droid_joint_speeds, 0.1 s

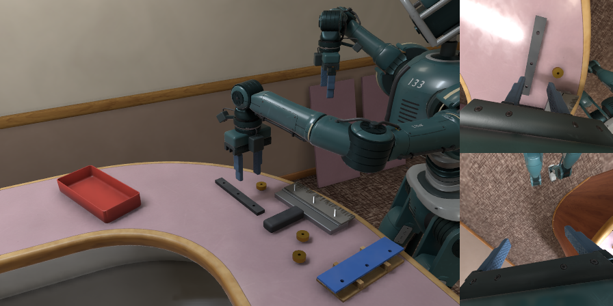R joints 128 52 -94 126 -56 97 -104, 305 -178 177, 0 0 -100, 0 100 0, 110. L joints 95 32 -84 74 -90 99 -12, 559 190 79, 2 0 -100, -81 -59 -2, 45. Torso joints 473. Base. Camera 541 1084 590, 6 -89 -45, -100 -5 -5

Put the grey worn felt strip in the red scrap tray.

[0.00, 0.02, 0.00, 0.00, -0.01, 0.00, -0.01, 0.00, 0.00, 0.64, 0.08, 1.21, 0.07, 0.04, 0.57, 0.57, 0.000, 0.000, 0.000, 0.00]
